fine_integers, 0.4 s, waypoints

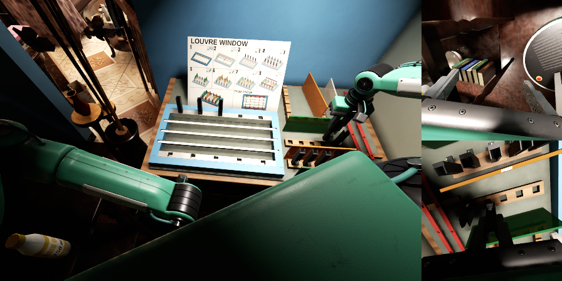R 351 -624 144, 0 0 -100, 57 82 0, 17. L 298 65 90, 16 46 -87, -66 -61 -44, 110. Base. Head -24 55. Camera 119 -32 713, 52 -22 -83, -40 -92 0
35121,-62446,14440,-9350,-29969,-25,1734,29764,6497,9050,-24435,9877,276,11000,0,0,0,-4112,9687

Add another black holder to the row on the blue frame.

38623,-56694,16987,-17312,-26193,-26,33,29795,6499,9037,-24437,9878,280,11000,-3,-1,-2,-4118,9675
